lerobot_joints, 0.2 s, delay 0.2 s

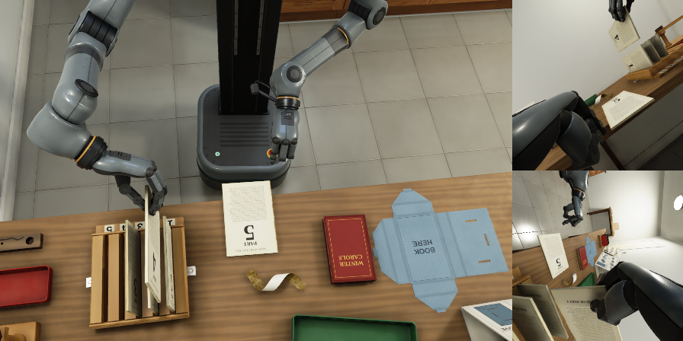R joints 41 40 -3 86 85 -81 -94, 695 -234 1131, 65 21 -74, -23 97 7, 0, tips 18 42 121, 25 59 124, 6 58 124, -13 57 121. L joints -6 27 -49 111 -50 -48 79, 488 54 902, 50 -10 -86, -86 0 -51, 0, tips 23 -43 81, 23 -46 124, 6 -44 75, -13 -40 67. Torso joints 735. Base. Camera 1006 -71 1975, -41 6 -91, 3 100 5
{"right_j1.pos": 41.0, "right_j2.pos": 40.2, "right_j3.pos": -3.5, "right_j4.pos": 85.7, "right_j5.pos": 85.2, "right_j6.pos": -81.2, "right_j7.pos": -93.7, "right_grip.pos": 0, "right_thumb_x.pos": 17.8, "right_thumb_y.pos": 42.4, "right_thumb_z.pos": 121.1, "right_index_x.pos": 24.6, "right_index_y.pos": 58.6, "right_index_z.pos": 124.2, "right_middle_x.pos": 5.6, "right_middle_y.pos": 58.0, "right_middle_z.pos": 124.3, "right_ring_x.pos": -13.5, "right_ring_y.pos": 57.2, "right_ring_z.pos": 120.9, "left_j1.pos": -5.6, "left_j2.pos": 27.1, "left_j3.pos": -49.2, "left_j4.pos": 111.1, "left_j5.pos": -49.6, "left_j6.pos": -48.1, "left_j7.pos": 79.0, "left_grip.pos": 0, "left_thumb_x.pos": 23.3, "left_thumb_y.pos": -43.0, "left_thumb_z.pos": 80.9, "left_index_x.pos": 23.4, "left_index_y.pos": -46.4, "left_index_z.pos": 123.5, "left_middle_x.pos": 5.6, "left_middle_y.pos": -43.9, "left_middle_z.pos": 75.0, "left_ring_x.pos": -13.1, "left_ring_y.pos": -40.4, "left_ring_z.pos": 67.0, "t1.pos": 734.6, "forward.pos": 0.0, "left.pos": 0.0, "turn_left.pos": 0.0}

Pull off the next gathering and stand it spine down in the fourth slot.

{"right_j1.pos": 46.8, "right_j2.pos": 43.1, "right_j3.pos": -0.8, "right_j4.pos": 65.6, "right_j5.pos": 89.0, "right_j6.pos": -85.7, "right_j7.pos": -109.4, "right_grip.pos": 0, "right_thumb_x.pos": 22.7, "right_thumb_y.pos": 70.4, "right_thumb_z.pos": 105.1, "right_index_x.pos": 22.5, "right_index_y.pos": 38.3, "right_index_z.pos": 115.0, "right_middle_x.pos": 5.6, "right_middle_y.pos": 47.4, "right_middle_z.pos": 118.8, "right_ring_x.pos": -13.5, "right_ring_y.pos": 52.5, "right_ring_z.pos": 119.0, "left_j1.pos": -5.6, "left_j2.pos": 27.1, "left_j3.pos": -49.2, "left_j4.pos": 111.1, "left_j5.pos": -49.6, "left_j6.pos": -48.1, "left_j7.pos": 79.0, "left_grip.pos": 0, "left_thumb_x.pos": 23.2, "left_thumb_y.pos": -43.7, "left_thumb_z.pos": 79.9, "left_index_x.pos": 23.2, "left_index_y.pos": -47.3, "left_index_z.pos": 123.8, "left_middle_x.pos": 5.6, "left_middle_y.pos": -43.6, "left_middle_z.pos": 75.1, "left_ring_x.pos": -13.1, "left_ring_y.pos": -40.0, "left_ring_z.pos": 67.3, "t1.pos": 734.6, "forward.pos": 0.0, "left.pos": 0.0, "turn_left.pos": 0.0}
